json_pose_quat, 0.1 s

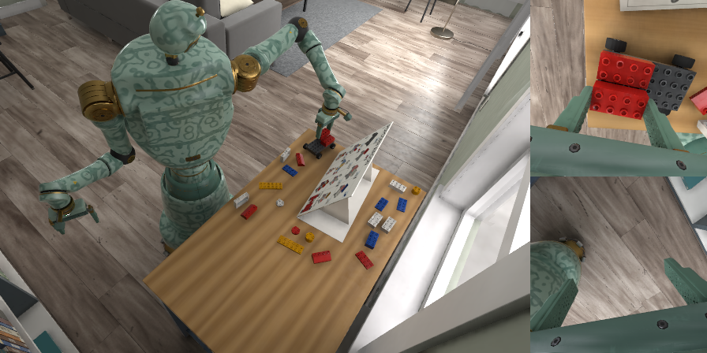R 194 -472 681, 1 0 -100, 5 -100 0, 110. L 182 592 809, 0 0 -100, 32 -95 0, 62. Base. Camera 996 -115 1741, -56 29 -78, 40 91 6
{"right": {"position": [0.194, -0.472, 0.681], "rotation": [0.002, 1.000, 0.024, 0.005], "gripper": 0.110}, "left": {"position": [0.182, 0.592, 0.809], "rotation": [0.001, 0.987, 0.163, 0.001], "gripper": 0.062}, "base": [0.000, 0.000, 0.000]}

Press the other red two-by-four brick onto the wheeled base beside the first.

{"left": {"position": [0.183, 0.593, 0.800], "gripper": 0.052}}
